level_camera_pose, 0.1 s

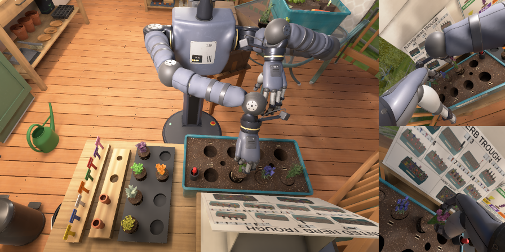R 224 632 290, 1 100 1, -4 1 -100, 26, tips 15 25 124, 23 64 125, 6 66 125, -10 43 56, -22 42 51. L 273 508 479, 0 100 0, -5 0 100, 96, tips 15 12 123, 21 -106 124, 4 -106 125, -13 -107 122, -28 -104 102. Base. Camera 1699, 3 82 57, 100 -4 0
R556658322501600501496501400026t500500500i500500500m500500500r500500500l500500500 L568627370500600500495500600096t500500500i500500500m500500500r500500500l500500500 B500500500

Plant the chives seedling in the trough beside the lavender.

R556663322501600501496501400011t502521494i498489496m500490497
